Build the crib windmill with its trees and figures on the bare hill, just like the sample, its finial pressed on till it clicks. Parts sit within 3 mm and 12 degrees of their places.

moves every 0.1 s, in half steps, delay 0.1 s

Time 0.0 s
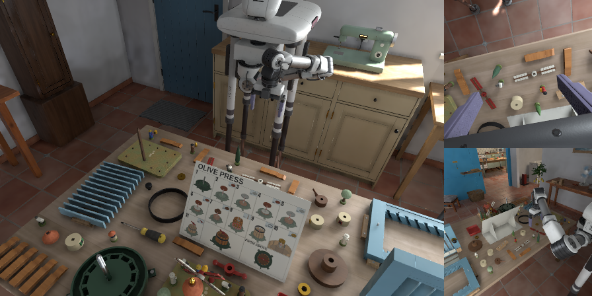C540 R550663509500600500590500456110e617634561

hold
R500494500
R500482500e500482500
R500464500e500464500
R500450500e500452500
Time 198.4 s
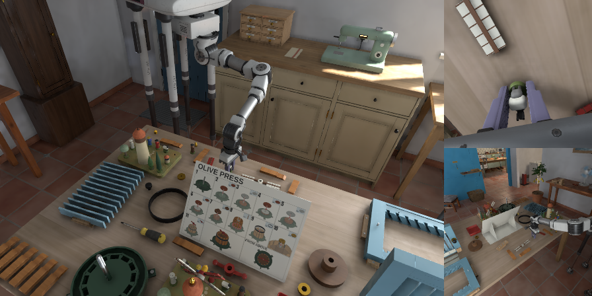C540 R514733496500600500438500422025e551647573

R467394515500526500500
R444394525500542500500
R425406533500556500500
R409428538500566500500
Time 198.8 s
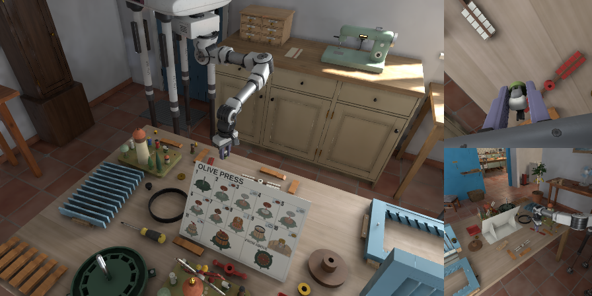C540 R504713500500600499419500441025e551636575

R401448541500572502500
R397466543502576502500
R398480545502576500500
R397490543500574500500
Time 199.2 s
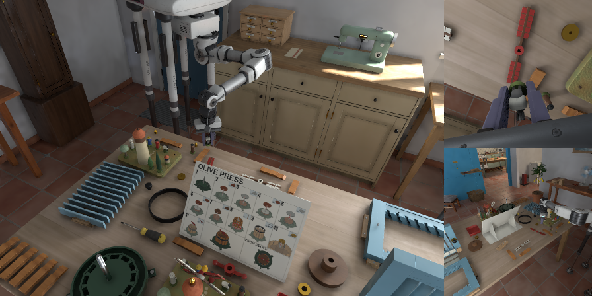C540 R484705509500600500401500489025e547632571

R399496543500574500500
R399498543500576502500
R399500543500576502500
R399500543500574500500
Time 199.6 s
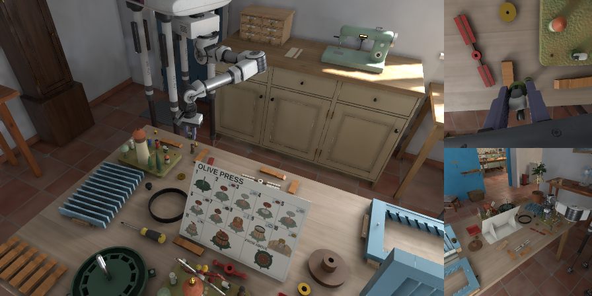C540 R463704517500600500409500541025e539632563

R397500543500574500500
R397500543500576500500
R397500543500576502500
R399502543500574502500
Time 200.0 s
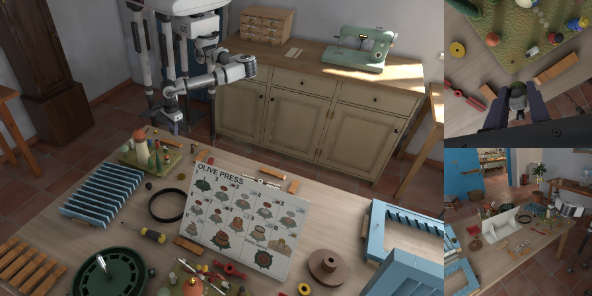C540 R442704526500600500443500582025e527633554

R399504543500574502500e422516459
R399508543500574500500e420520461
R399512543500576500500
R399522543500576500500
